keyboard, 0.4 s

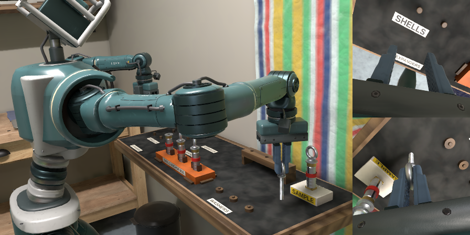R 230 363 814, -1 100 0, -100 -1 -2, 8. L -144 340 1427, 1 100 0, 68 0 -73, 42. Base. Camera 484, -2 25 97, 100 8 0

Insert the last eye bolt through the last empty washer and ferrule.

R> a43 r49 w58 q4 x1
